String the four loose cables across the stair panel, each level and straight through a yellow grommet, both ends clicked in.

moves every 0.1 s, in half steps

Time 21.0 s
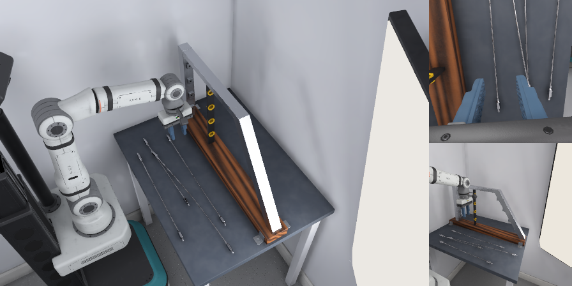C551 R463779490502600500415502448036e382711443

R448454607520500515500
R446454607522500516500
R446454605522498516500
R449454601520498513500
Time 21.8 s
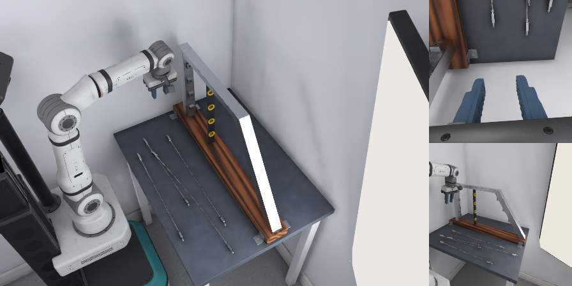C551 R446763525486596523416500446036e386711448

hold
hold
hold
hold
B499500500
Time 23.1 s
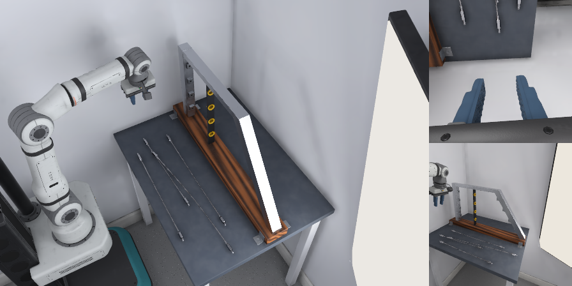C551 R427763515486596523415501447036e369711439

hold
hold
hold
hold
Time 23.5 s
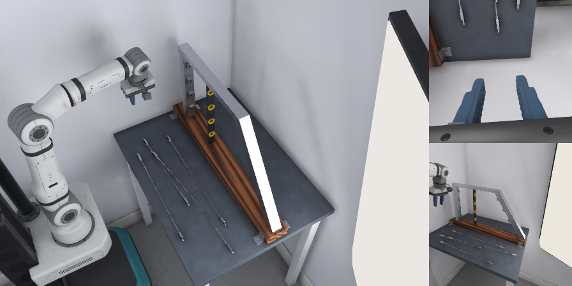C551 R427763515486596523415500447036e368711438

B500500500
R500502500
R500512500e500512500
R500524500e500524500
R500534500e500536500
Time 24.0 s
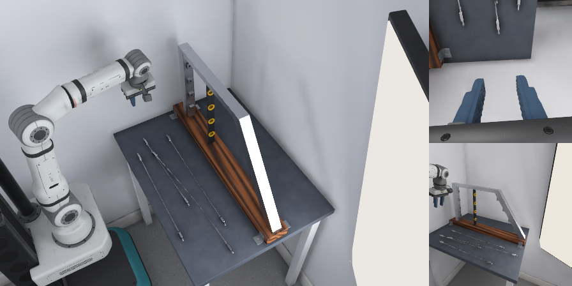C551 R427766515486596523415500447036e368713438

R500540500e500540500
R500552500e500544500
R500554500e500544500
R500548500e500544500
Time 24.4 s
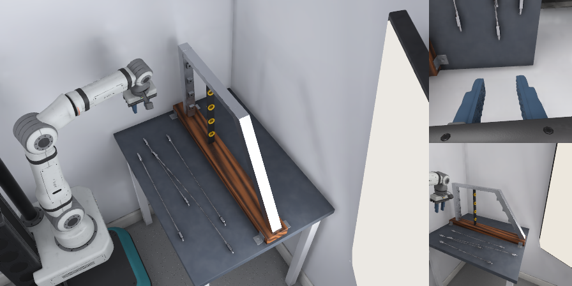C551 R427775515486596523415500447036e368722438

R500542500e500544500
R500544500e500544500
R500542500e500544500
R500542500e500544500
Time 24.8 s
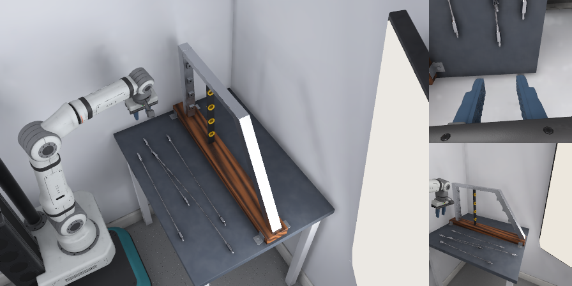C551 R427784515486596523415500447036e368731438

R500544500e500544500
R500544500e500544500
R500544500e500544500
R500540500e500544500
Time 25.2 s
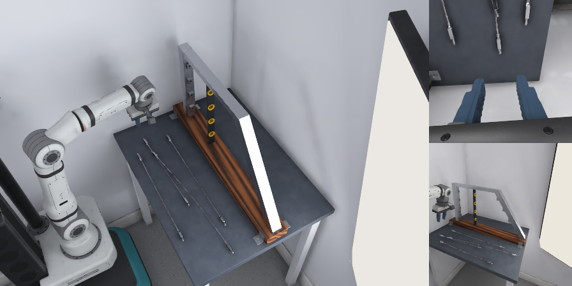C551 R427793515486596523415500447036e368740438

R500542500e500544500
R500542500e500544500
R500544500e500544500
R500544500e500544500
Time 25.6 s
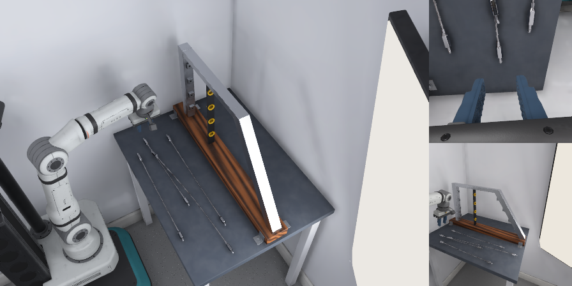C551 R427802516486596523415500447036e368749438

R500544500e500544500
R500542498e500544500
R500542498e500544500
R500542500e500544500
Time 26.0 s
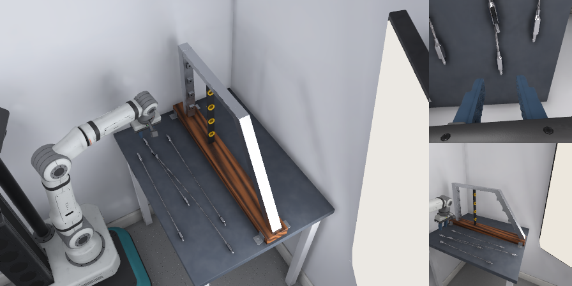C551 R427811515486596523415500447036e368758438

R500536500e500544500
R500526500e500540500
R500514500e500524500
hold
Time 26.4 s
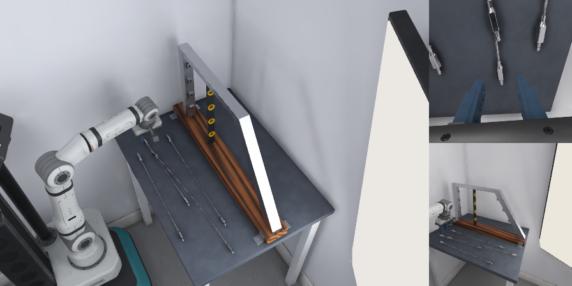C551 R427817515486596523415500447036e368765438

hold
hold
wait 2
E501493
E505472
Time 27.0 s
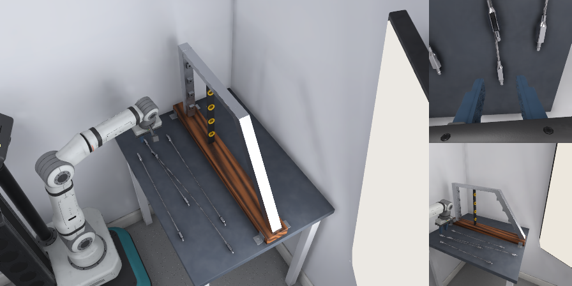C551 R427817515486596523415500447036e368765438

E509447
E511431
E510437
hold
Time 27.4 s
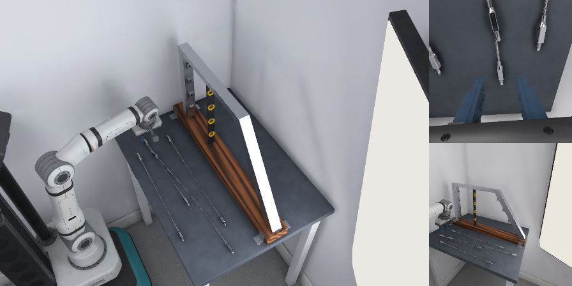C551 R427817515486596523415500447036e368765438

hold
hold
hold
hold
hold
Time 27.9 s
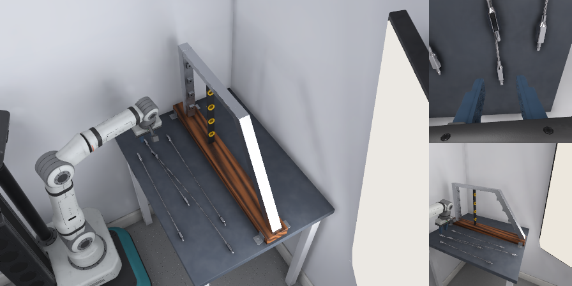C551 R427817515486596523415500447036e368765438

hold
R510512484495496495490
R522524464488490487500
R533532450483486482500
R537536445480484479500
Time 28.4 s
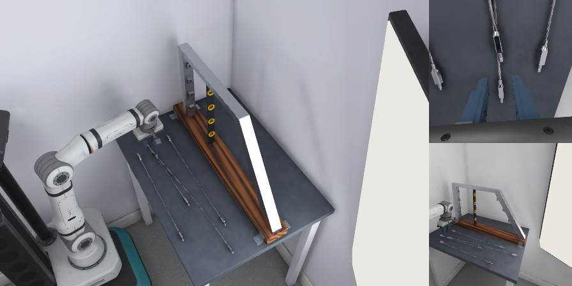C551 R431821509492598516419502442026e368765438

R533536452483486482500
R524536466486490487500
R514532483
R506530493497498497500
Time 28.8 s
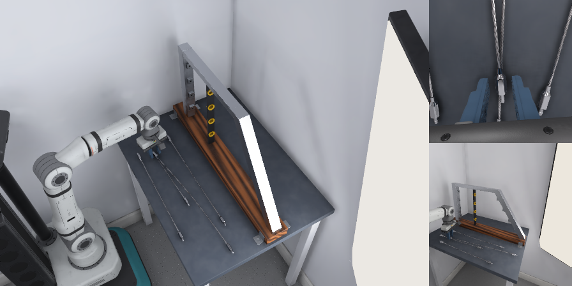C551 R436828502500600506424504436026e367765437

hold
R500506500
hold
R500500500500500500474
hold
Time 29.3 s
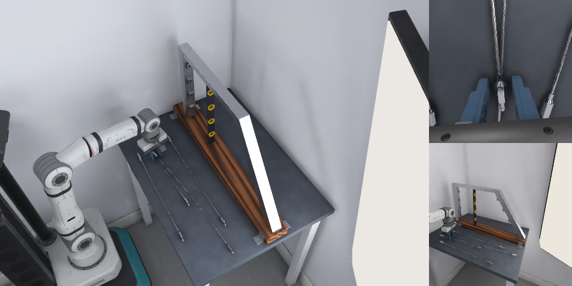C551 R437830502500600506424504435026e367765437

hold
hold
hold
hold
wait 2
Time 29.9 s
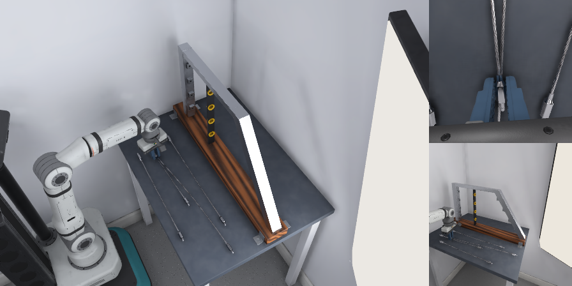C551 R437830502500600506424504435012e367765437

R505488503500502500500
R512478509498504500500
R525480518497512497500
R534490524495518497500
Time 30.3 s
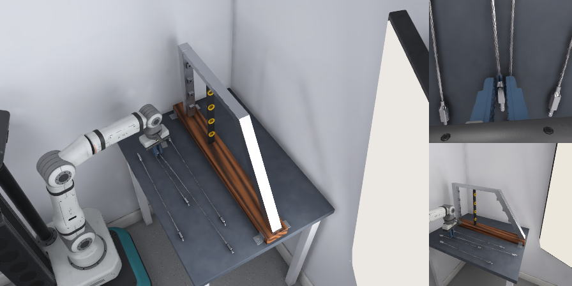C551 R440827504502600504420504440012e369765439

R534502524497520497500
R529510519497516497500
R518516510498510498500
R511518506
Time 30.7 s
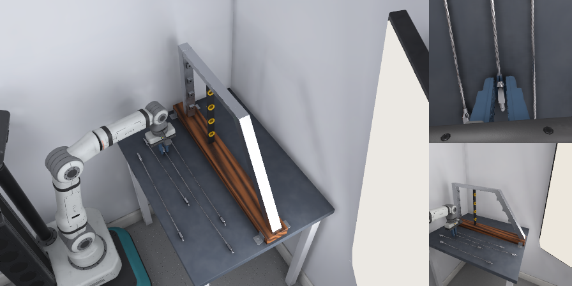C551 R445829507503600502415504448012e375766444

R505512503
hold
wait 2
R498500500500500500512
hold
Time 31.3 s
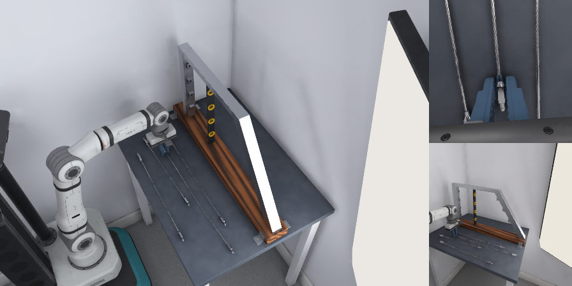C551 R446830508503600502415504448012e375766444

R500500500
hold
hold
hold
R500490500
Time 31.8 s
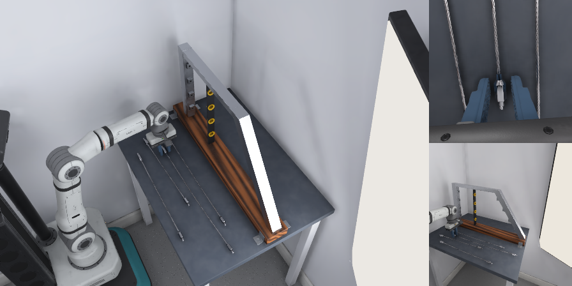C551 R446830508503600502415504448024e375766444

R498472500
R485458503503500503512
R464454515512500509500
R443458525519498516500
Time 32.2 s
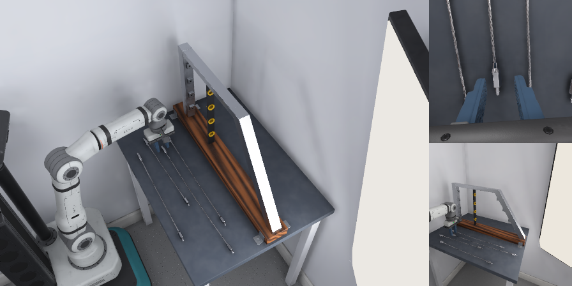C551 R442824509501600506415504448036e374766443

R430466532524498522500
R432476530524498522500
R443484525521498517500
R466490515512500511500
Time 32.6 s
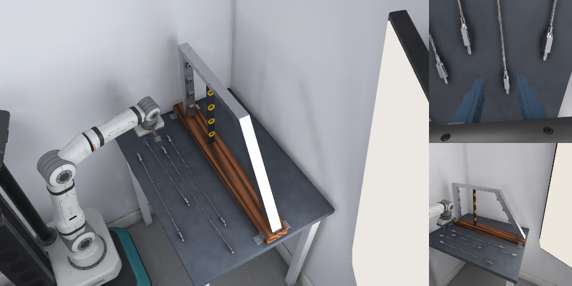C551 R429818515488597521415501447036e369765439

R484494507505500505500
hold
hold
hold
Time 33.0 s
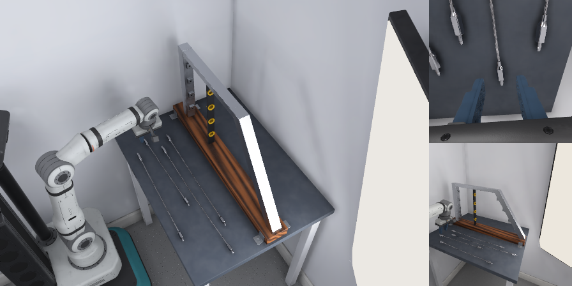C551 R427817516485596523415500447036e369765439

R508512490491500494478
R515526477482498488500
R521538468475498484500
R524542466471498481500
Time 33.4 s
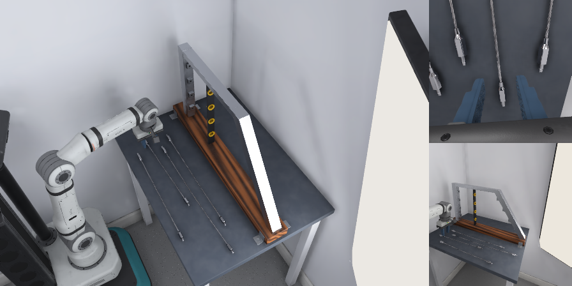C551 R431823511493599510416500446036e369765439

R518538473477498485500
R512532482484498488500
R506526489
R503524497497498497500
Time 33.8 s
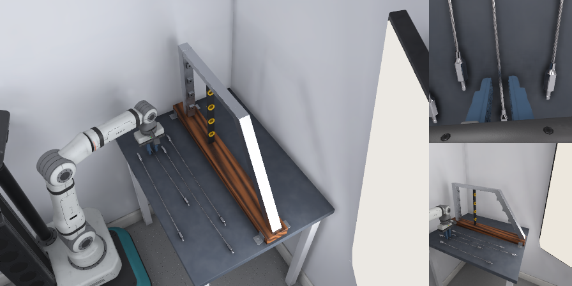C551 R433830508500600501416500445015e369765440

R500514498
hold
R500500500500500500486
hold
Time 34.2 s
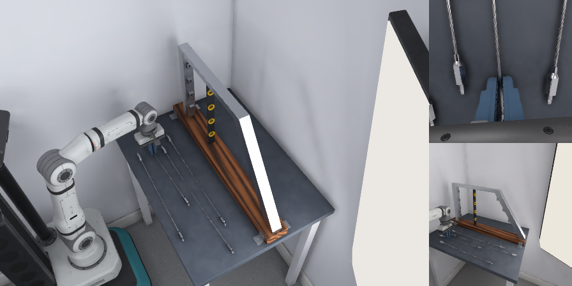C551 R433831507500600500417500445003e369765440

hold
hold
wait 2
R498480500
R497456497
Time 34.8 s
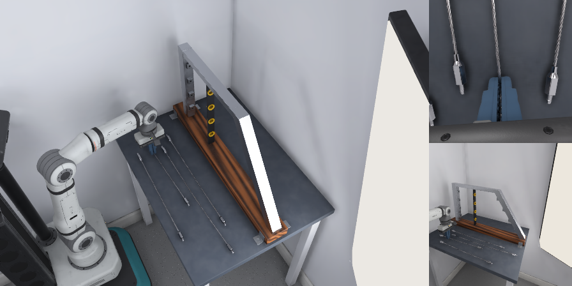C551 R433830507500600500417500445002e369765440

R503434495503502495500
R513424495506502489500
R531418497513502480500
R546416496516502473500
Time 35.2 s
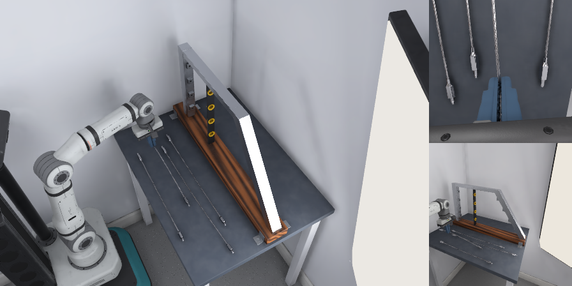C551 R436815507507600505416509446002e367765438

R558418496519502467500
R564420498520502465500
R568420498520502465500
R568420496520502463500
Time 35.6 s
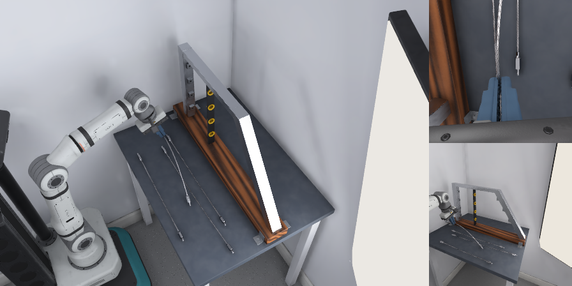C551 R448798506530594518420535450002e364765434

R566420496520502463500
R564418496522502464500
R566418498522502464500
R566418496520502463500
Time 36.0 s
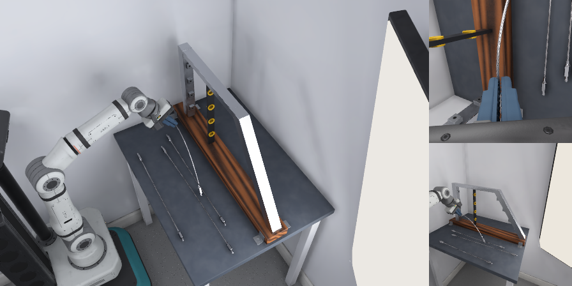C551 R461782505552580530432560458002e362765432

R564416496520502463500
R564416496522502464500
R564416496522502464500
R564416496520504463500
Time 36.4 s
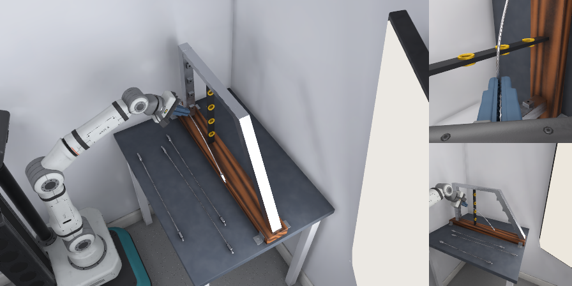C551 R474765504570560540449580470002e362765432

R563416493520504463500
R559418494520502465500
R546434494517502471500
R533450497513502478500
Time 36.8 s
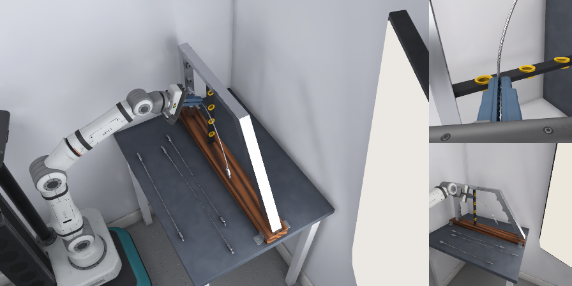C551 R486749503582537544468593482002e365765434

R517474498
hold
R500498500
hold
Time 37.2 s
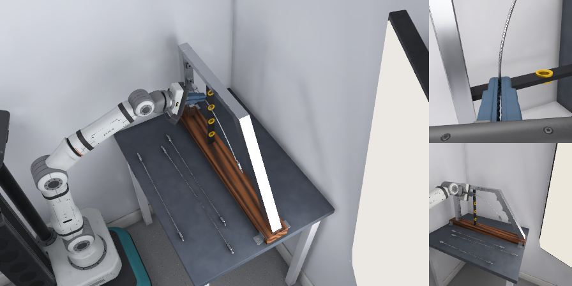C551 R488746502584531545473595485002e365765434

hold
hold
hold
hold
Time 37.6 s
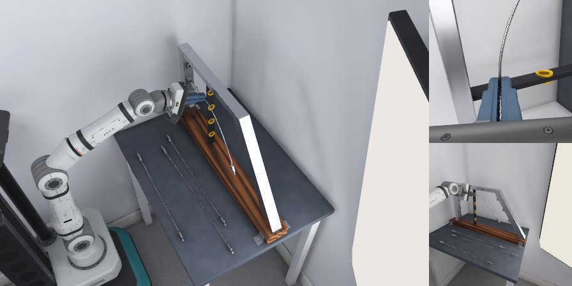C551 R488746502584531545473595485002e366765434

hold
hold
hold
hold
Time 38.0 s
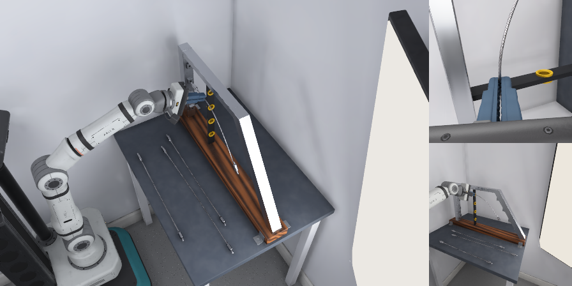C551 R488746502584531545473595485002e366765434

hold
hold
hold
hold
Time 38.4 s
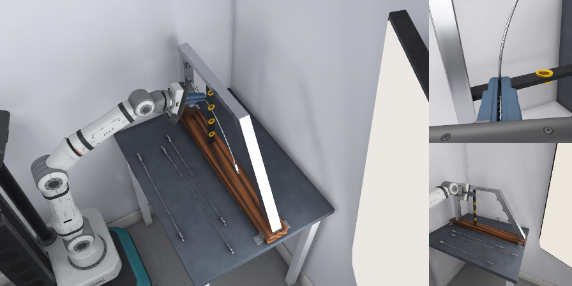C551 R488746502584531545473595485002e366765434

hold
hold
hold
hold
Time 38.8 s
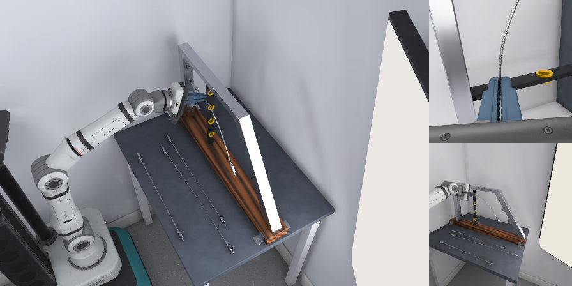C551 R488746502584531545473595485002e366765434

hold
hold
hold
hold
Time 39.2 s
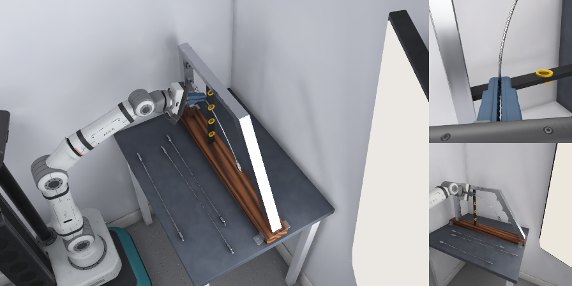C551 R488746502584531545473595485002e366765434

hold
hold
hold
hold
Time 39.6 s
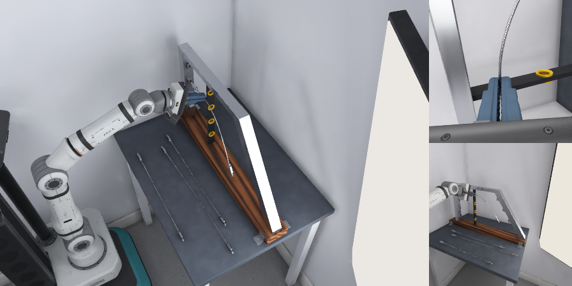C551 R488746502584531545473595485002e366765434

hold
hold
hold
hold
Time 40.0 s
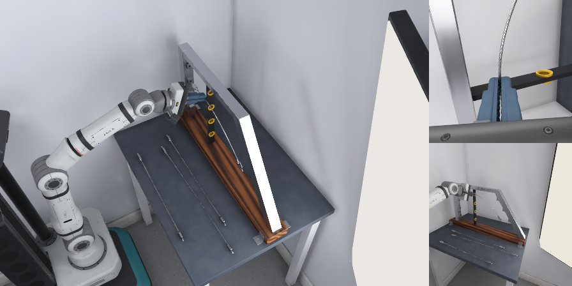C551 R488746503584531545473595485002e366765434

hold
R501500496
R510500482500500498500
R523500462
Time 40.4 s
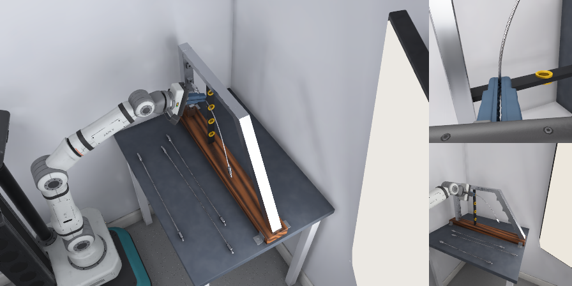C551 R489746501584531545473595485002e365765434

R538500441502502500500
R546500428
R554502432502504500500
R557504447
